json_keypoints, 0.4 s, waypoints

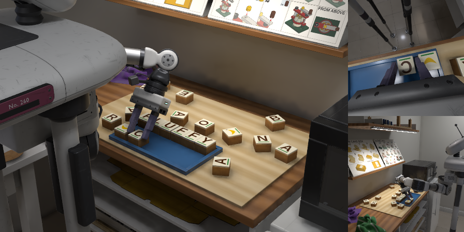R 540 77 904, -56 2 -83, 3 100 0, 48. Base. Camera -408 -843 1624, 69 57 -45, 64 -77 0
{"arm": {"points": [607.7, 74.9, 1002.9, 539.1, 43.2, 903.7, 541.2, 111.4, 903.9]}, "base": [0.0, 0.0, 0.000]}

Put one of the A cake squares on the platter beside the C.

{"arm": {"points": [620.2, 75.0, 1039.3, 558.8, 39.6, 935.6, 559.0, 113.8, 936.7]}, "base": [-0.2, 0.0, 0.000]}
